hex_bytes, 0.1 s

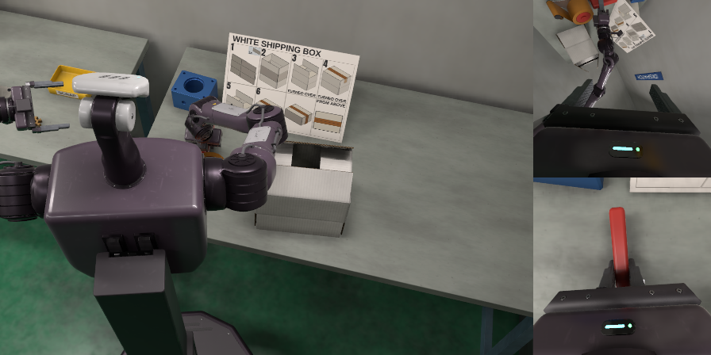R -153 1620 1180, 5 94 34, 99 -1 -12, 22. L -518 1278 1055, 93 20 30, -17 -50 85, 104. Base. Camera 1639, 2 84 55, 100 -3 0

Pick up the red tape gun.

8328077678107FD806FFF7B18427FA80480A8520E2800800800
